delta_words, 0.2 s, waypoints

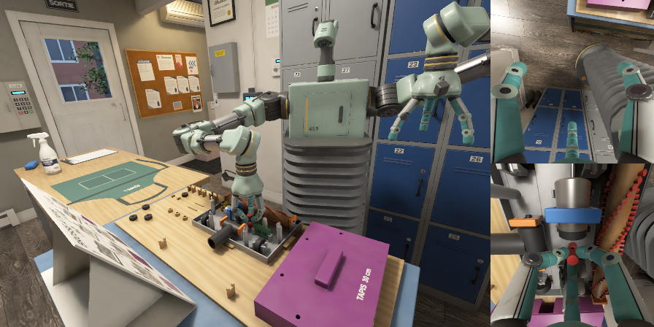R -14 392 603, 0 100 2, 94 -1 35, 12, tips 0 -13 146, 13 7 146, -12 7 145. L 450 158 569, 0 100 0, -100 0 4, 142, tips 0 82 147, 71 -41 147, -71 -41 147. Base. Camera 445, -2 34 94, 100 7 0

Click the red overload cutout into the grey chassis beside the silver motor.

R right 1 up 1 away 1 close 12t500514493i483490490m515491491 L right 0 B500500500
